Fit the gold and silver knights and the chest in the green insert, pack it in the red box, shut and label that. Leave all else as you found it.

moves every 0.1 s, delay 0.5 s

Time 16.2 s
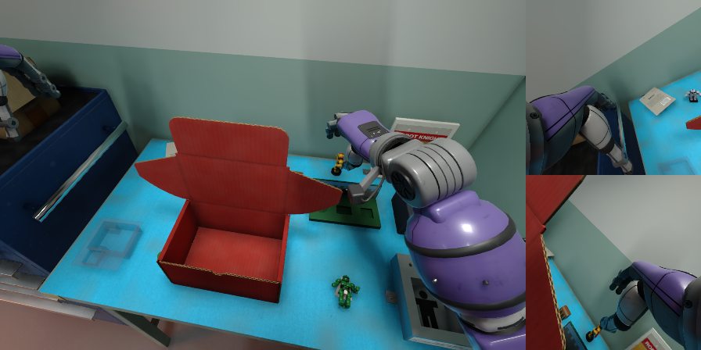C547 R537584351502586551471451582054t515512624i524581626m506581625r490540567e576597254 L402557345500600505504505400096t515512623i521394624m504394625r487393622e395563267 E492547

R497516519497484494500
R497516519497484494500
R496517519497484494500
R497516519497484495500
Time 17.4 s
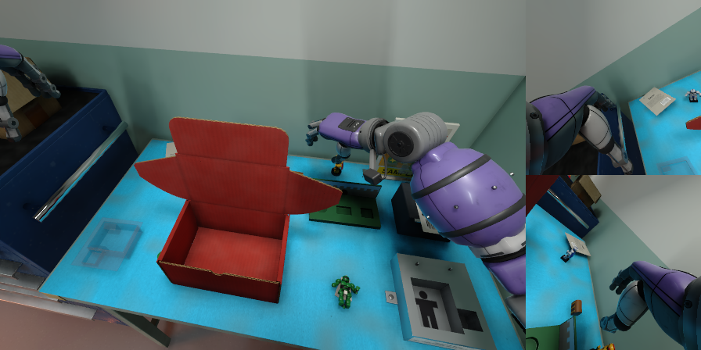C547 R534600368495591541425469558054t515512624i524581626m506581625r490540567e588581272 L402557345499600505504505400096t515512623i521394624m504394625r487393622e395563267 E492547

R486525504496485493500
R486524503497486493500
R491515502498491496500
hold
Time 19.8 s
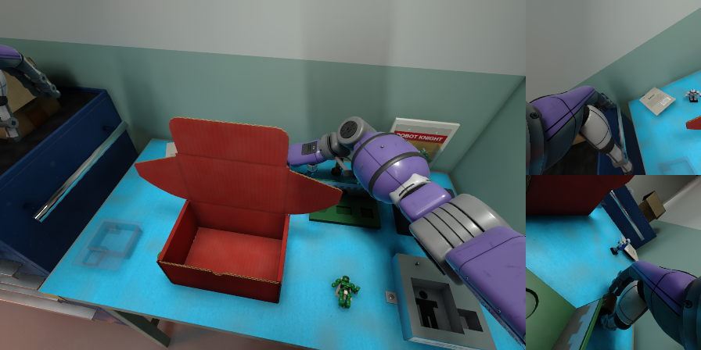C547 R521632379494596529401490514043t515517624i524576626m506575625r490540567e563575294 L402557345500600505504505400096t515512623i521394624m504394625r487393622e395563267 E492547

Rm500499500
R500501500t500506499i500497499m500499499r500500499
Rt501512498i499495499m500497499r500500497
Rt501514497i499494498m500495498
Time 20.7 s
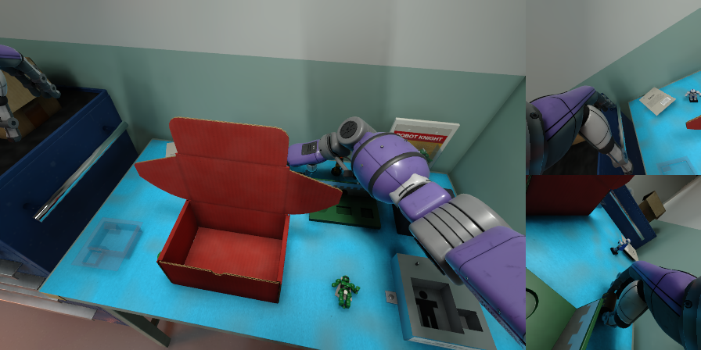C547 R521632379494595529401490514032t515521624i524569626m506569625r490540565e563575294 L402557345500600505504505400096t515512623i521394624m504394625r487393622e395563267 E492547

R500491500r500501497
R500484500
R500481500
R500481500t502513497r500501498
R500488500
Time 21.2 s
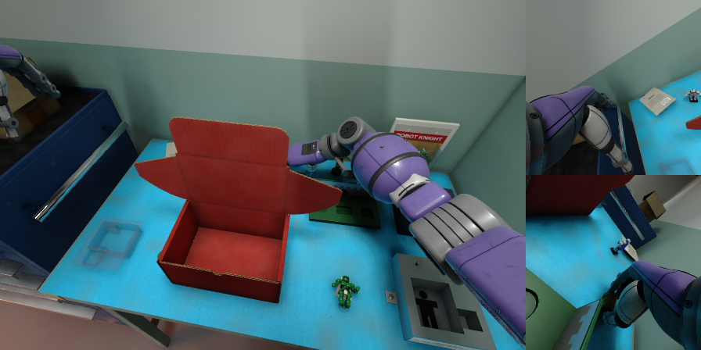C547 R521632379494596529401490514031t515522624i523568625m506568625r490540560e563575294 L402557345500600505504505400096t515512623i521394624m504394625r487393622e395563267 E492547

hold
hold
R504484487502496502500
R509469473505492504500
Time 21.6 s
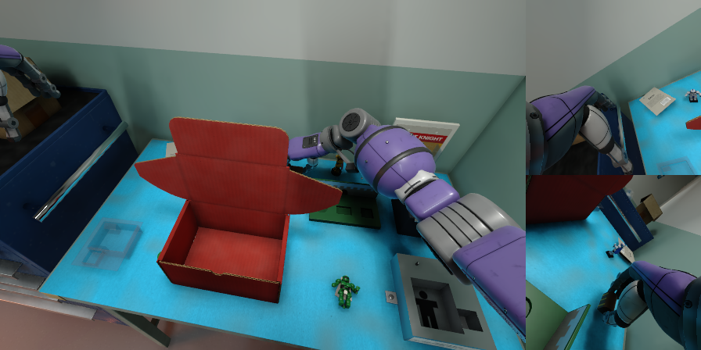C547 R521624378495596529401490514031t515522624i523568625m506568625r490542557e566574294 L402557345500600505504505400096t515512623i521394624m504394625r487393622e395563267 E492547

R512464467506490504500
R510467469504491504500
R506479481502494503500
R502493494
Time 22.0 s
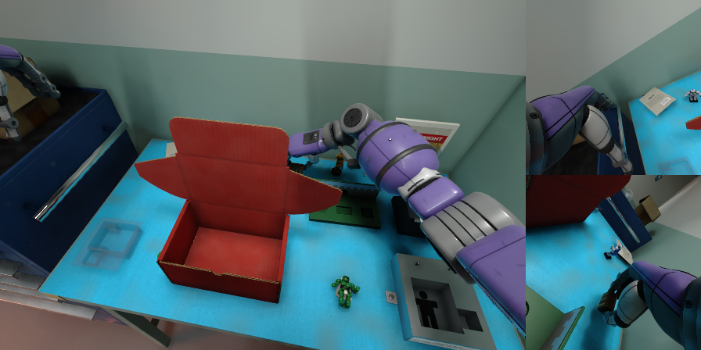C547 R522621376493595530401489511031t515522624i523568625m506568625r490542556e570575292 L402557345500600505504505400096t515512623i521394624m504394625r487393622e395563267 E492547

hold
hold
B500501499
B500504494
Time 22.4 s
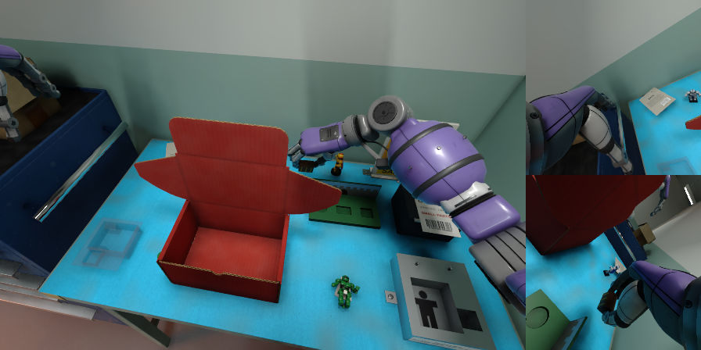C547 R525608365484592535401484499031t515522624i523568625m506568625r490542556e582576284 L402557345500600505504505400096t515512623i521394624m504394625r487393622e395563267 E492547

B502511484
B504519472
B505525462
B505529456
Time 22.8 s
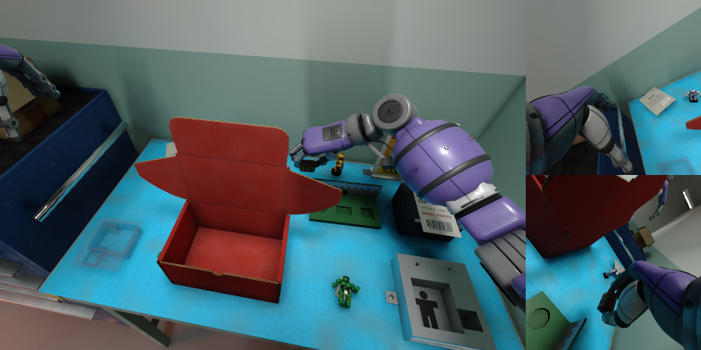C547 R525607365484592535401483498031t515522624i523568625m506568625r490542556e582576284 L402557345500600505504505400096t515512623i521394624m504394625r487393622e395563267 E492547

B506531453
B506531453
B506528457
B505523465
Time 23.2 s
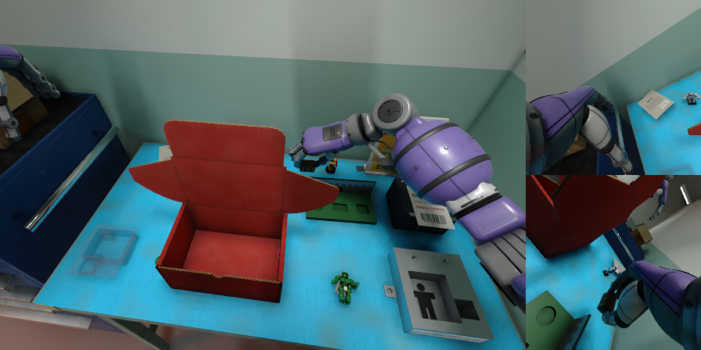C547 R525607365484592535401483498031t515522624i523568625m506568625r490542556e582576284 L402557345499600505504505400096t515512623i521394624m504394625r487393622e395563267 E492547

B503517474
B501509485
hold
hold
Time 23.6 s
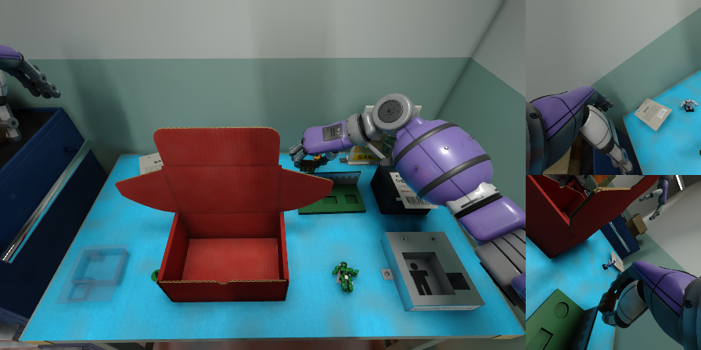C547 R525607365484592535401483498031t515522624i523568625m506568625r490542556e582576284 L402557345500600505504505400096t515512623i521394624m504394625r487393622e396563267 E492547

hold
hold
hold
hold
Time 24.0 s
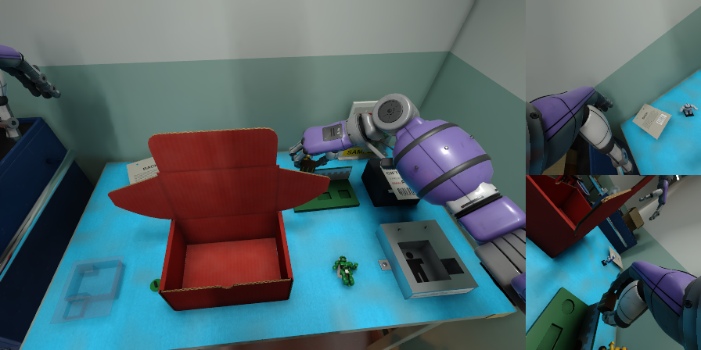C547 R526607365484592535401483498031t515522624i523568625m506568625r490542556e582576284 L402557345500600505504505400096t515512623i521394624m504394625r487393622e396563267 E492547

hold
R509511497501497501500
R518523493503495503500
R522528492503494504500
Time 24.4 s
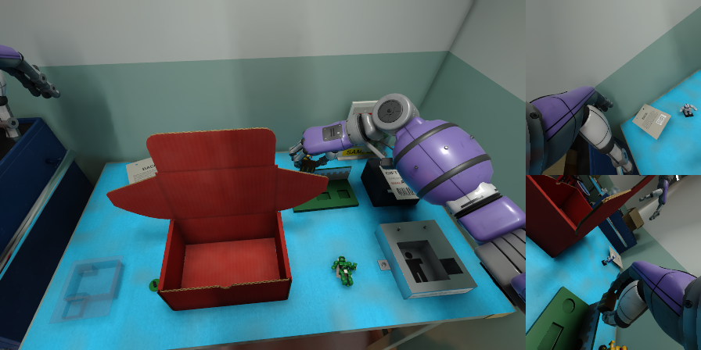C547 R525607365484592535401483498031t515522624i523568625m506568625r490542556e582576284 L402557345500600505504505400096t515512623i521394624m504394625r487393622e395563267 E492547

R521526492503493504500
R521527492503493503500
R519525493503494503500
R512516495
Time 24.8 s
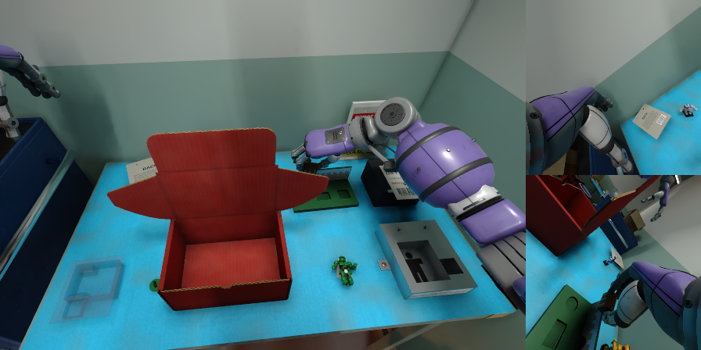C547 R529612363480591536402481494031t515522624i523568625m506568625r490542556e583577281 L402557345500600505504505400096t515512623i521394624m504394625r487393622e395563267 E492547

R504505499t500513497r500501499
hold
Ri500493499
hold
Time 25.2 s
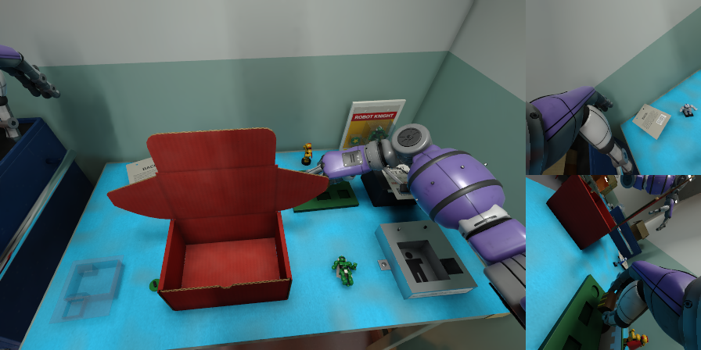C547 R538624360472588538404476483031t515522624i523568625m506568625r490542556e584580278 L402557345500600505504505400096t515512623i521394624m504394625r487393622e395563267 E492547

R500502500
R500505500
R500506500501499500500
R500505501t502513497
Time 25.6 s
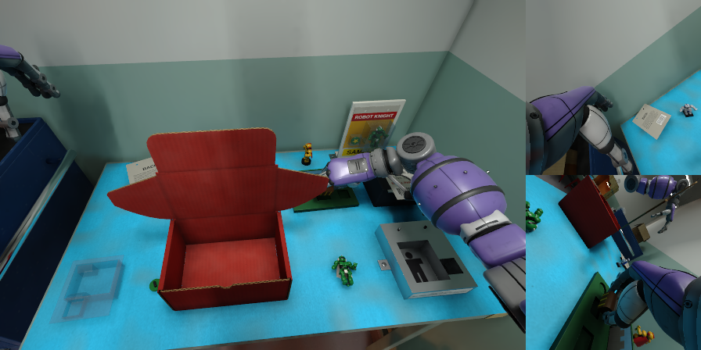C547 R539625360471588538404476483031t514522624i524568625m506568625r490543555e584580277 L402557345500600505504505400096t515512623i521394624m504394625r487393622e395563267 E492547

R500505501
R500506500
R500505500
R502503499
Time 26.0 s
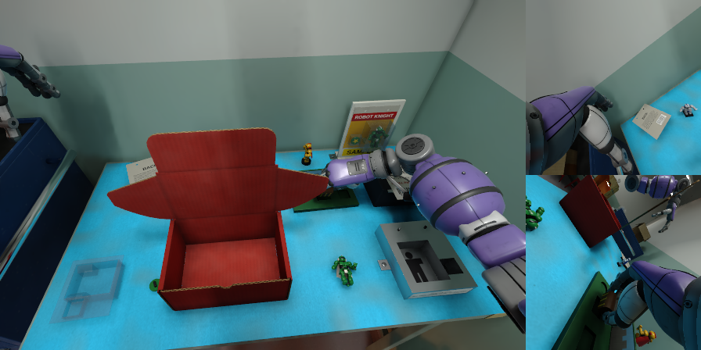C547 R539627360471588538404476482031t514522624i524568626m506568625r490543555e583581277 L402557345500600505504505400096t515512623i521394624m504394625r487393622e395563267 E492547

R503501498
R504501497
R503500497499500498500
R500500500495500494500
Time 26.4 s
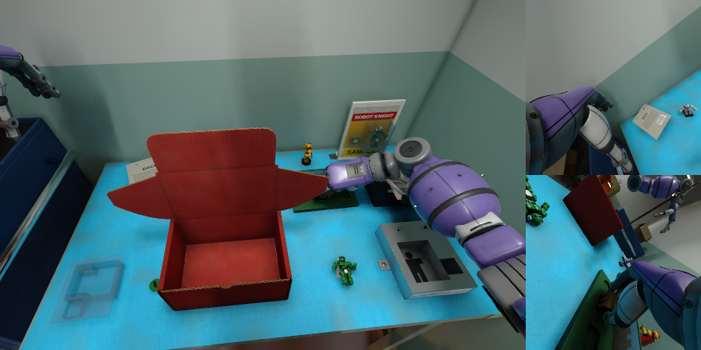C547 R539629360471588538405476482031t515522624i524568626m506568625r490543555e582581278 L402557345500600505504505400096t515512623i521394624m504394625r487393622e395563267 E492547

R497501502492500491500
R496501503492500489500t503513498
R497501502493500490500
R499502501496500495500
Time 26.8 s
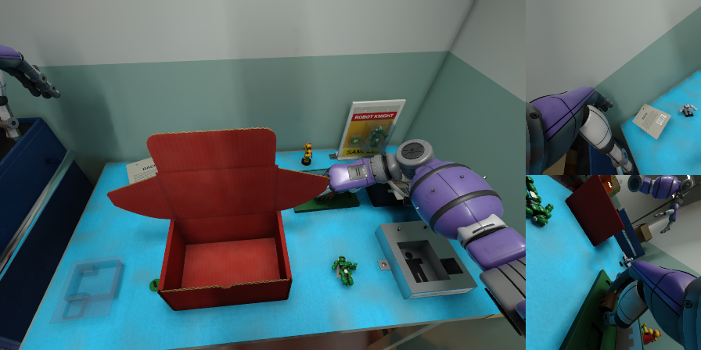C547 R540629359472588538404477482031t515522624i524568626m506568625r490543555e583581277 L402557345500600505504505400096t515512623i521394624m504394625r487393622e395563267 E492547

R500503500498500498500
R500500500500500500500
R501500500
hold
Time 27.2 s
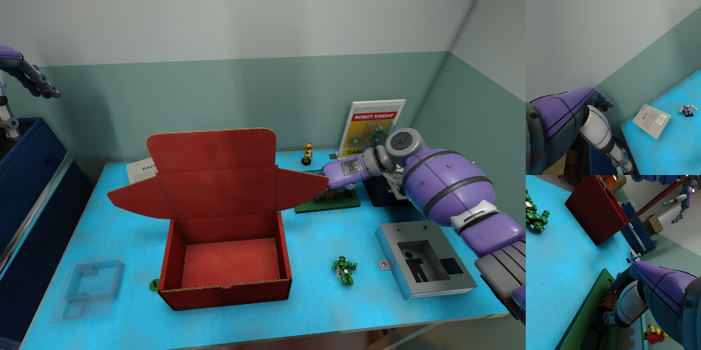C547 R539630359485595528402489484031t516521624i524568626m506568625r490543555e582578282 L402557345500600505504505400096t515512623i521394624m504394625r487393622e395563267 E492547

hold
hold
hold
hold
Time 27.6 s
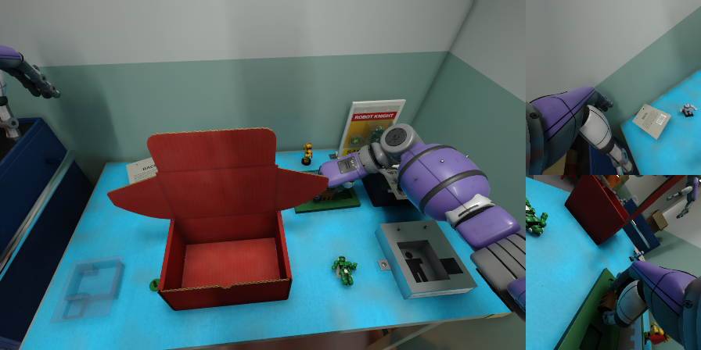C547 R539630359486595527402490484031t516522624i524568626m506568625r490543555e581578283 L402557345500600505504505400096t515512623i521394624m504394625r487393622e395563267 E492547

R500500499499500500500
R501500499
R501500499499500500500
R500501499
R500502500
R500503500
R500500500
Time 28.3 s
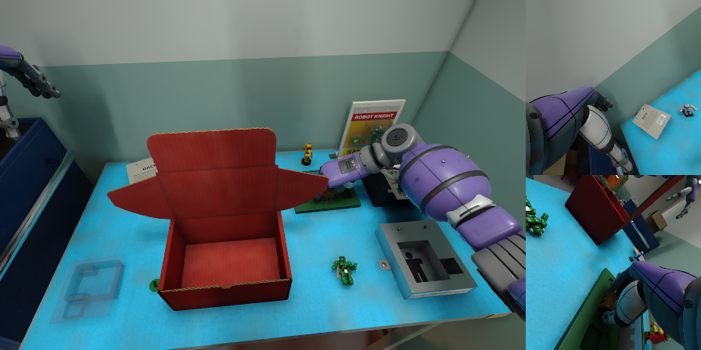C547 R540630359486596526402490484031t516522624i524568626m506568625r490543555e581577283 L402557345500600505504505400096t515512623i521394624m504394625r487393622e395563267 E492547

hold
R500501500
hold
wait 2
R501501500t501510498i499494498m500496499
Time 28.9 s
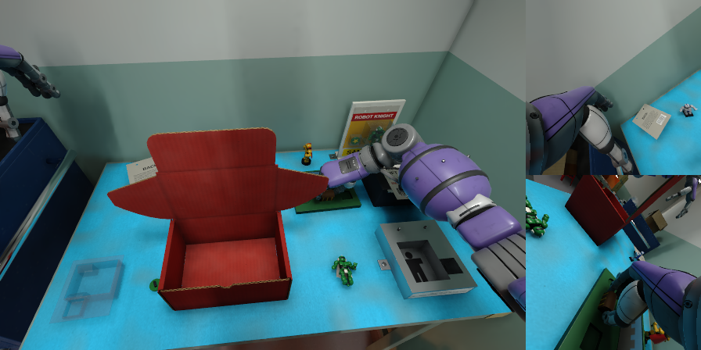C547 R540630359487596526402490484031t516522624i524568626m506568625r490543555e581577283 L402557345500600505504505400096t515512623i521394624m504394625r487393622e395563267 E492547

Rt500503500i500498500m500499500
Rt500499500i500501500m500501500
Rt500498500i500501500m500501500
Rt500498500i500502500m500502500
Rt501497500i500502500m500502500
R500501500t501494500i500504500m500504500
hold
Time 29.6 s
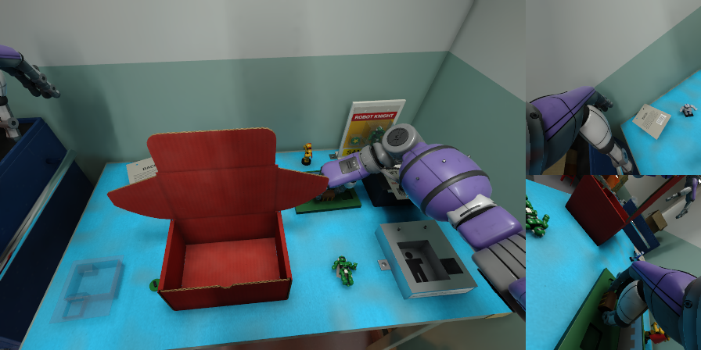C547 R540630359486596526402490484033t515521624i525569626m507569626r490543555e581577283 L402557345500600505504505400096t515512623i521394624m504394625r487393622e395563267 E492547

Rt501493500
hold
hold
Rt502496501
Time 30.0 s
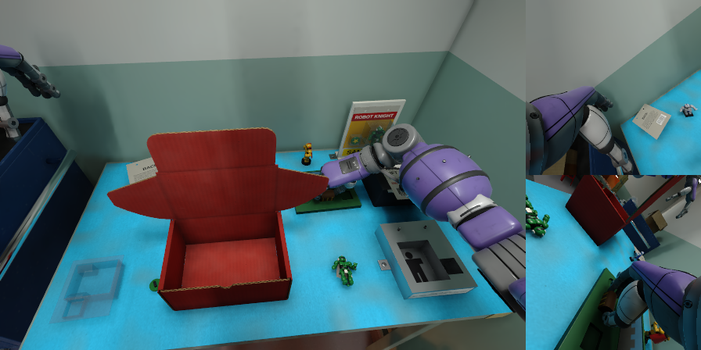C547 R540630359486596526402490484037t515520624i524572626m507572626r490543555e581577283 L402557345500600505504505400096t515512623i521394624m504394625r487393622e395563267 E492547

hold
hold
hold
hold
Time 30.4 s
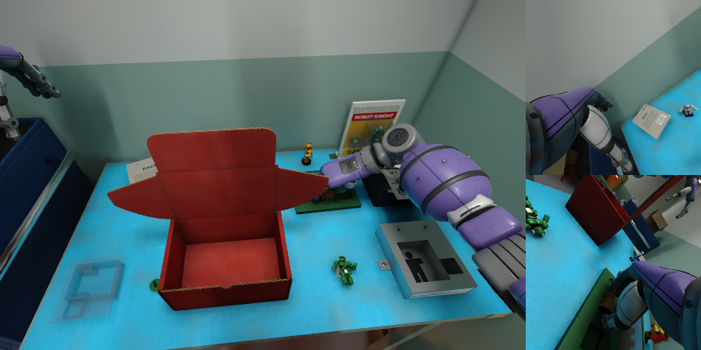C547 R540630359486596526402490484043t515516624i524574626m507574626r490543555e581577283 L402557345500600505504505400096t515512623i521394624m504394625r487393622e395563267 E492547

R497480501500502500500
R492458502499504499500t502498500
R482450506499509498500t500503500i500502500m500501500r500498504
R471454508498514497500t499505500r500497506
R465459510498517497500t498505500i499501500r500497507
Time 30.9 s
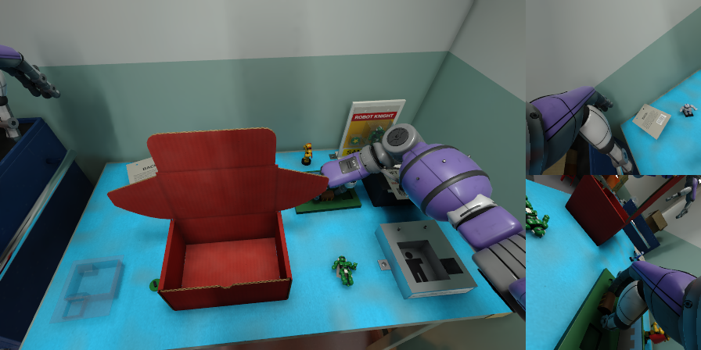C547 R540630359487596526402490484045t515515625i524574626m507574626r490543555e582577283 L402557345500600505504505400096t515512623i521394624m504394625r487393622e395563267 E492547

R462459511499519496500r500499506
R462460511498519496500r500500505
R463460512498519496500
R463460512498519496500
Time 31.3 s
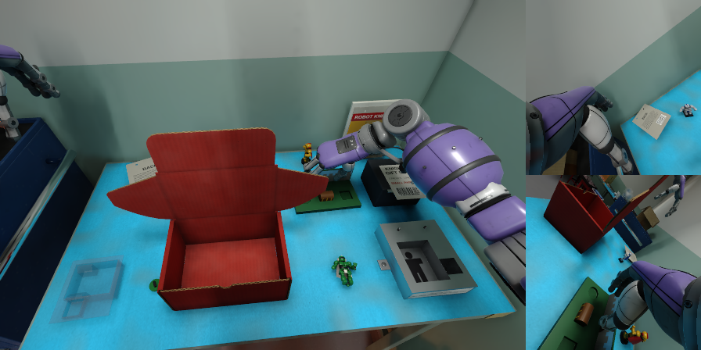C547 R533611361493596525400494497045t517515625i525576626m507575626r490541559e584574285 L402557345500600505504505400096t515512623i521394624m504394625r487393622e395563267 E492547

R463461511499518496500
R462460511499519496500
R464461511498519496500
R464461512498518496500
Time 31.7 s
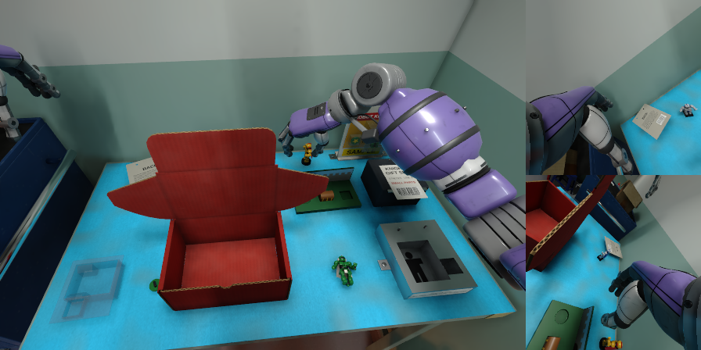C547 R517593366506597523403500525043t515518625i524576626m507575626r490540565e576569294 L402557345499600505504505400096t515512623i521394624m504394625r487393622e395563267 E492547

R463460512499518496500
R463461511499518496500
R462460512499519496500
R464462512499518496500
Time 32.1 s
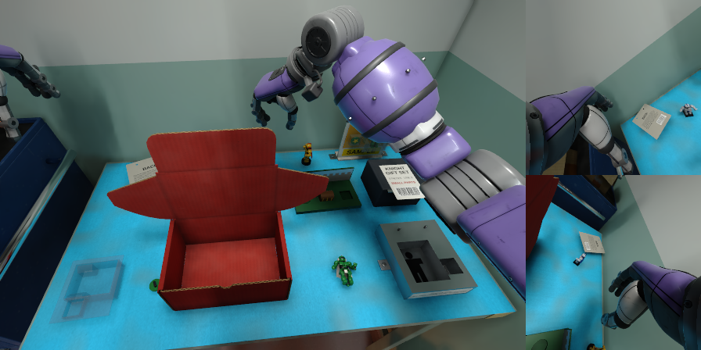C547 R502577371518597517414507551043t515518625i524576626m507575626r490540566e560559305 L402557345499600505504505400096t515512623i521394624m504394625r487393622e395563267 E492547

R467465511499516496500e449444496
R478476507499511497500e466456493
hold
hold
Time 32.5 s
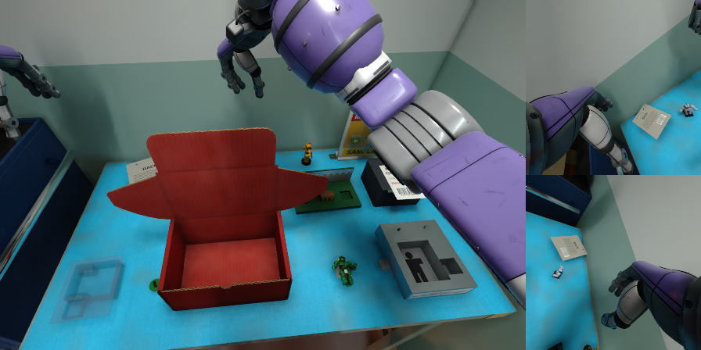C547 R486559376528596508432514572043t515518625i524576626m507575626r490540566e539542311 L402557345499600505504505400096t515512623i521394624m504394625r487393622e395563267 E492547

R502500501501500501500
R500500500
hold
hold
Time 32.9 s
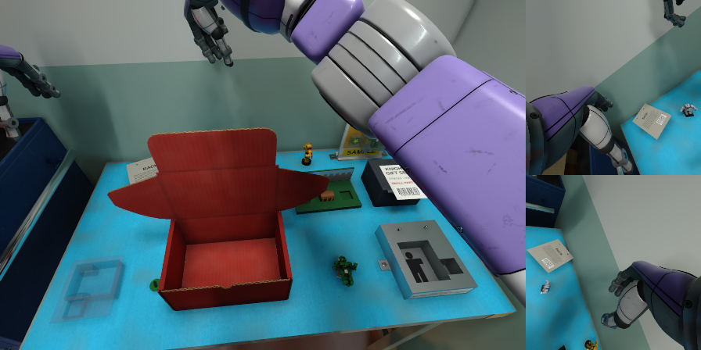C547 R477549379533594501446518582043t515518625i524576626m507575626r490540566e524525310 L402557345500600505504505400096t515512623i521394624m504394625r487393622e395563268 E492547

hold
hold
Li501500500r500505501
Lm501500500r500528499
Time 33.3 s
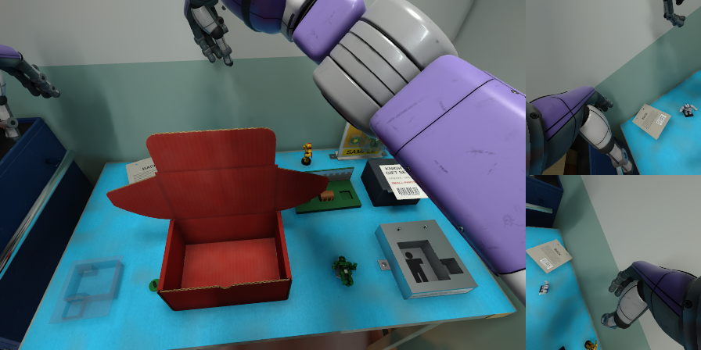C547 R477549379532595502446517582043t515518625i524576626m507575626r490540566e524525310 L402557345500600505504505400096t515512623i521394624m504394625r487393622e395563267 E492547

Li502500500m502500500r501560478
Lr502559452
Lr504535447
Lr502509470
Lr500501491
Lr500500496
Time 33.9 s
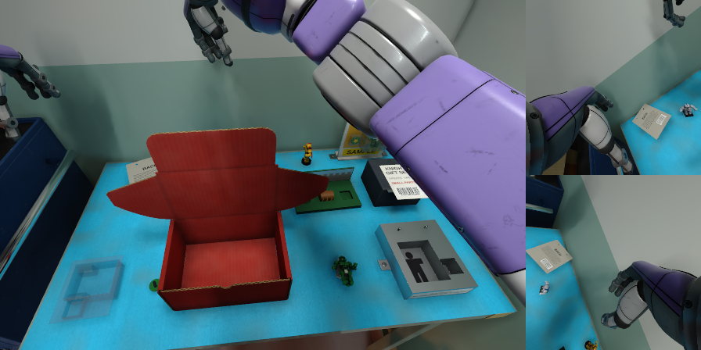C547 R477549379532595502446517582043t515518625i524576626m507575626r490540566e524525310 L402557345500600505504505400096t515512623i522394624m505394625r486425619e395563267 E492547

Lr500499496e496496497
Le485488490
Le477480484
Le477476482
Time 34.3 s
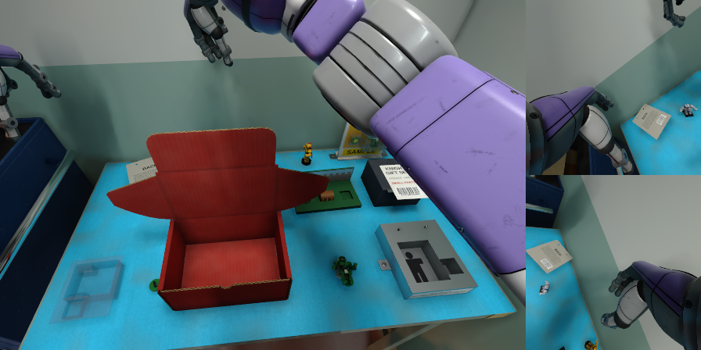C547 R477549379532595502446517582043t515518625i524576626m507575626r490540566e524525310 L402557345500600505504505400096t515512623i523394624m506394625r490461570e395563267 E492547

L500499500e479474483
Le481473484
Le484475486
Le487474488
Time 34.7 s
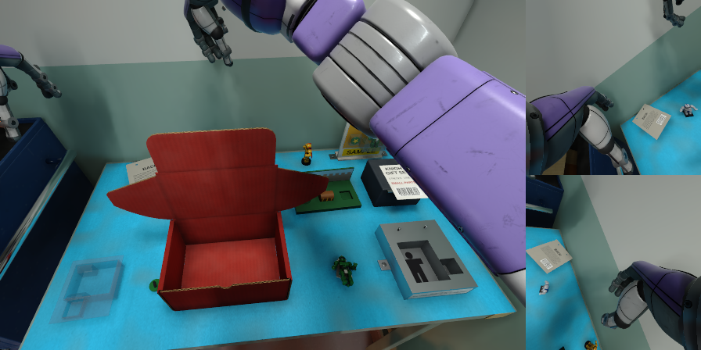C547 R477549379532595502446517582043t515518625i524576626m507575626r490540566e524525310 L402557345499600505504505400096t515512623i523394624m506394625r490460566e390558264 E492547

Le489475488
Le491475490
Le493477492
Le494479491
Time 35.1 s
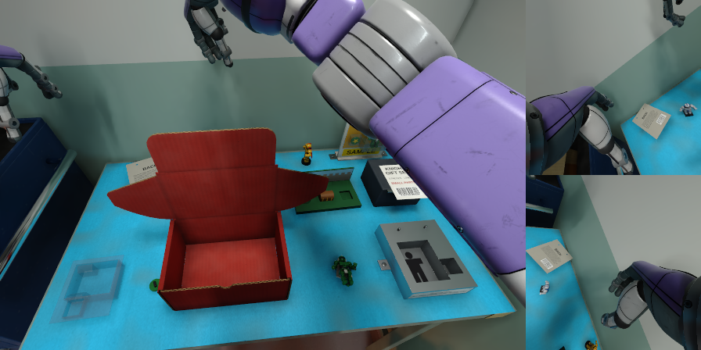C547 R477549379532595502446517582043t515518625i524576626m507575626r490540566e524525310 L402557345499600505504505400096t515512623i523394624m506394625r490460566e381547257 E492547

Le496479494
Le497480494
Le498480496
Le498480494
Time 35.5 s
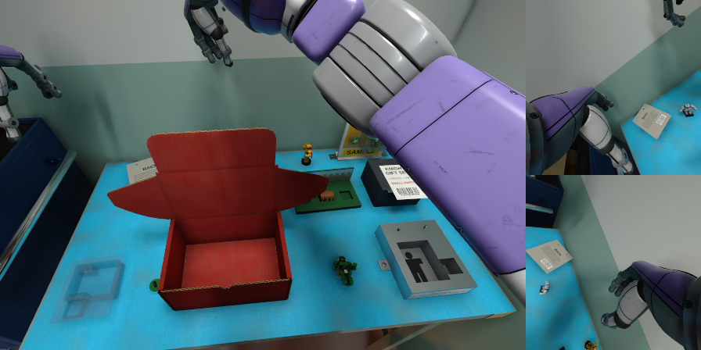C547 R477549379532595502446517582043t515518625i524576626m507575626r490540566e524525310 L402557345499600505504505400096t515512623i523394624m506394625r490460566e377536253 E492547

Le499483496
Le500483497
Le500483496
Le501480497
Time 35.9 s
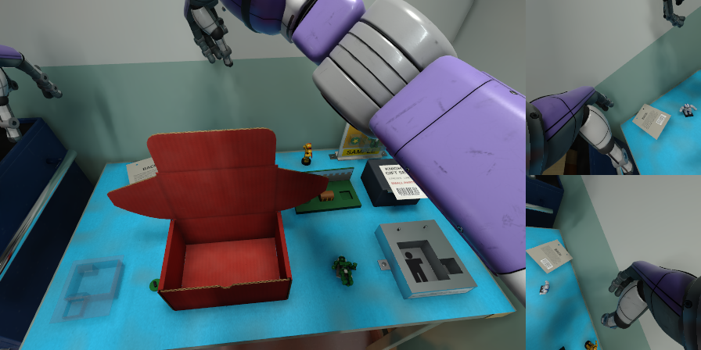C547 R477549379532595502446517582043t515518625i524576626m507575626r490540566e524525310 L402557345499600505504505400096t515512623i523394624m506394625r490460566e376527251 E492547

Le501481498
Re500499500 Le503481498
Le504480498
Le504481498
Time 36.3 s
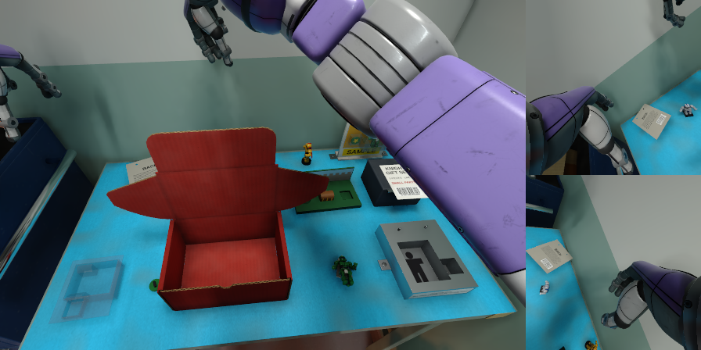C547 R477549379532595502446517582043t515518625i524576626m507575626r490540566e524525310 L402557345500600505504505400096t515512623i523394624m506394625r490460566e376519249 E492547

hold
hold
hold
L499500500
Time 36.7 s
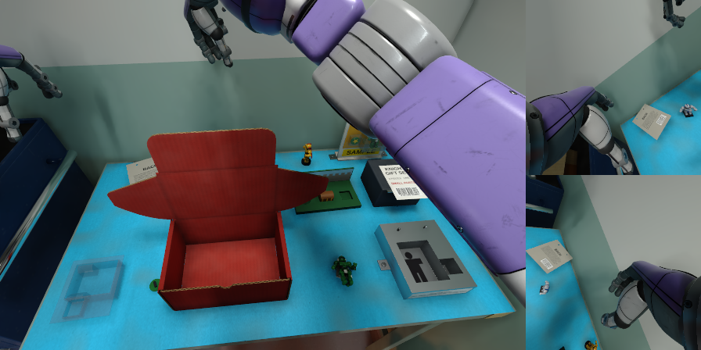C547 R477549379532595502446517582043t515518625i524576626m507575626r490540566e524525310 L402557345500600505504505400096t515512623i523394624m506394625r490460566e377511248 E492547

hold
B500501498
B499504489
B497509475
